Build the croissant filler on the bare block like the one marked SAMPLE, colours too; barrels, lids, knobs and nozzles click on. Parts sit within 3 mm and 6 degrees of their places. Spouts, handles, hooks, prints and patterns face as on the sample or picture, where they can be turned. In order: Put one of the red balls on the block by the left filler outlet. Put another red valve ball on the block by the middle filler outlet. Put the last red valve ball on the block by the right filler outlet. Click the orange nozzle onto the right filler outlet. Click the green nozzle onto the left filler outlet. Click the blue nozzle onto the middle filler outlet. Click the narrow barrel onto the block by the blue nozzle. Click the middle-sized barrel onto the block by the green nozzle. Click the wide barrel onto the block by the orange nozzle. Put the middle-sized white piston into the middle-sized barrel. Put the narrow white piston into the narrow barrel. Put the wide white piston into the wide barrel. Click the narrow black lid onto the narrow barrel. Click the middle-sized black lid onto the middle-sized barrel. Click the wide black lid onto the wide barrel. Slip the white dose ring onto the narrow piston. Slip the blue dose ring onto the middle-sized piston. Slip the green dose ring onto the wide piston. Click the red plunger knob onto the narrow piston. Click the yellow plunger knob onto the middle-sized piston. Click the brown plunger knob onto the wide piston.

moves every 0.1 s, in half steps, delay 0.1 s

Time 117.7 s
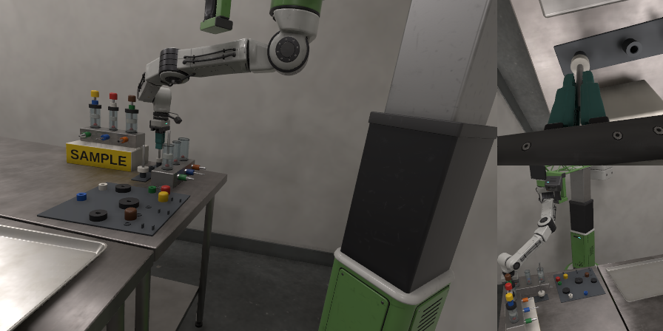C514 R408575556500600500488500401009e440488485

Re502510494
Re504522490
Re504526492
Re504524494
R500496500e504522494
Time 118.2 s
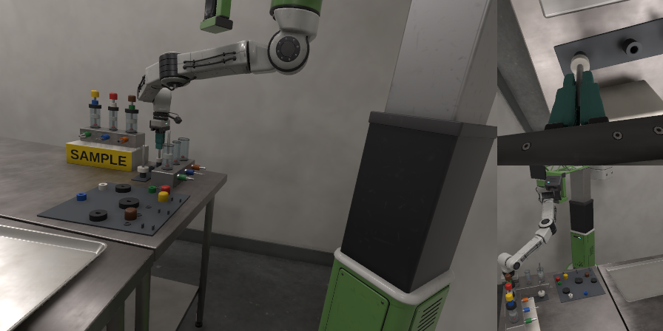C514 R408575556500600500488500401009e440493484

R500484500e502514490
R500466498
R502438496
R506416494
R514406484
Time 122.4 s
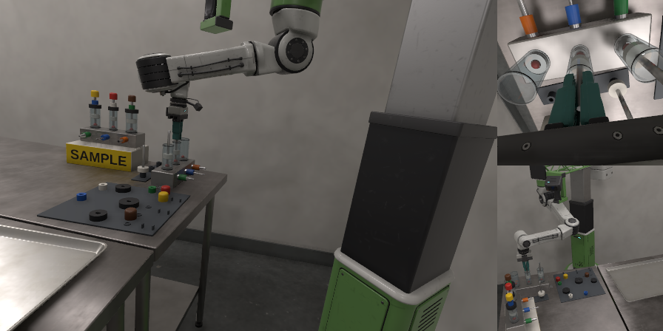C514 R434557528500600500488500401014e439497445

hold
hold
R500488500
R500474500
R500452500
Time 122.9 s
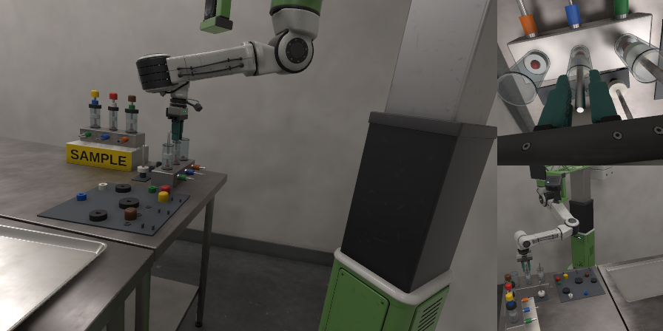C514 R434556528500600500488500401024e439496445

R502430500e490460500
R500428498500498500500e490456500
R496442498500496500500
R486468492500490500500
R470490485500484500500
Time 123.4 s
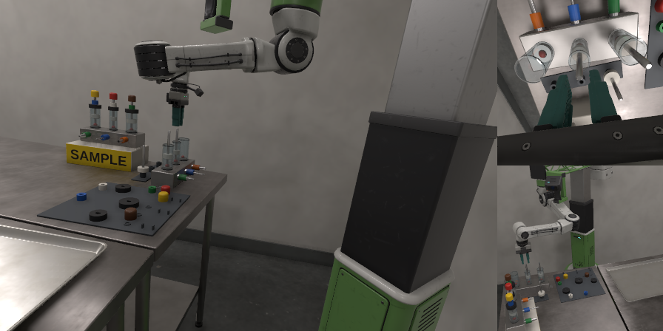C514 R433540527500600500490500400024e437488445

R451516475500478500500
R433536467500474500500
R425552462500472500500e508520478
R423560462500472500500e508520482
R431560466500474500500
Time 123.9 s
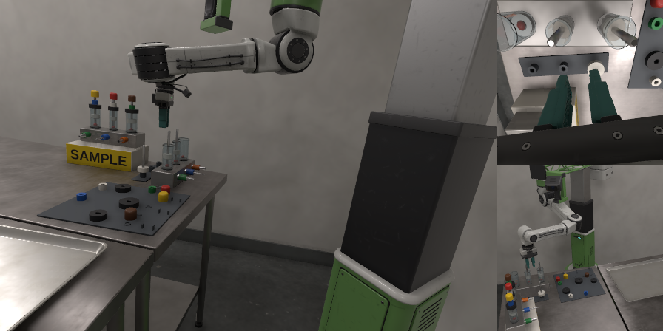C514 R418548520500600500512500401024e439492439

R443552471500474500500
R458540479500478502500
R474524485500484502500
R486512494
R494504498500496500500
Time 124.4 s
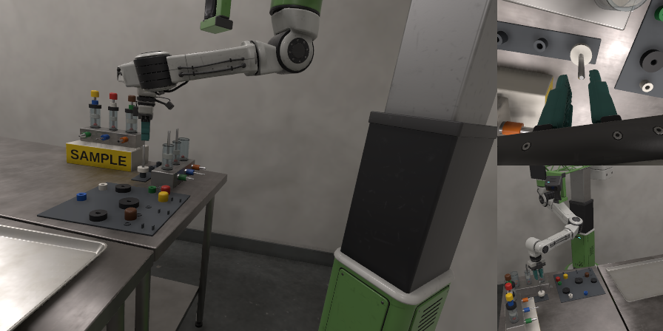C514 R406559514500600500531500405024e441497439

hold
hold
hold
R502500500
R502510500
R500522500
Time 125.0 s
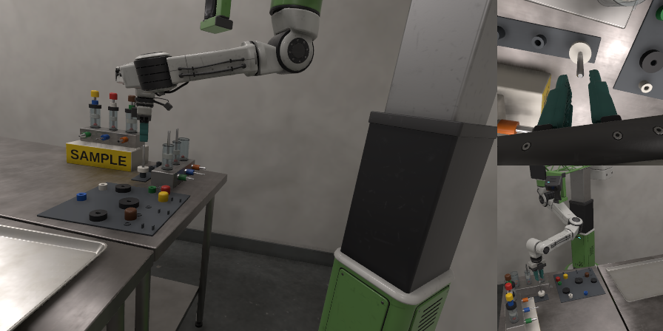C514 R405560514500600500532500405024e441498439

R500538500
R500550500e506518502
R500552500
R500546500
R500532500
